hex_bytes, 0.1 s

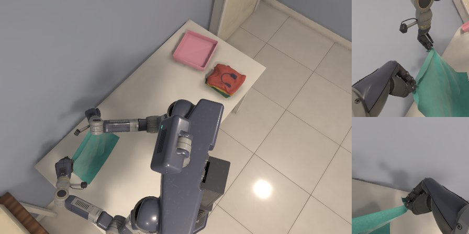R -440 1464 632, -6 99 12, -47 -14 87, 0, tips 14 36 125, 20 49 125, 4 48 125, -13 47 121, -28 49 109. L -524 1458 385, -10 86 50, 17 50 -85, 0, tips 14 -36 125, 22 -48 125, 4 -49 126, -13 -47 122, -27 -49 109. Base. Camera 1747, 2 91 41, 100 -2 0

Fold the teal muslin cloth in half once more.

800800800800800800FE8800800800800800800800800800800800800800800800800800800800800800FFF800800800800800800800800800800800800800800800800800800
